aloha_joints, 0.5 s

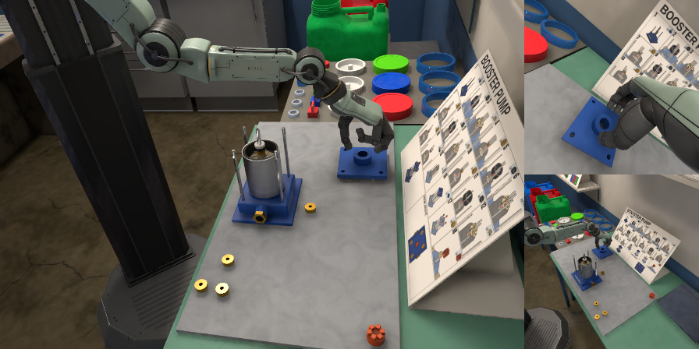R joints -56 26 57 -5 -47 8, 450 557 883, 0 0 -100, 64 77 0, 54, tips 20 20 149, 31 93 150, 8 92 150, -13 49 80. Torso joints 825. Base. Camera 1186 -53 1548, -73 31 -61, 48 87 -13
[-0.974, 0.452, 1.000, -0.086, -0.815, 0.141, 0.47, 0.020, 0.020, 0.149, 0.031, 0.093, 0.150, 0.008, 0.092, 0.150, -0.013, 0.049, 0.080, 0.825, 0.000, 0.000, 0.000]

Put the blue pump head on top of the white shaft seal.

[-0.974, 0.481, 0.855, -0.098, -0.698, 0.157, 0.47, 0.020, 0.020, 0.149, 0.031, 0.092, 0.150, 0.008, 0.092, 0.150, -0.013, 0.049, 0.080, 0.825, 0.000, 0.000, 0.000]
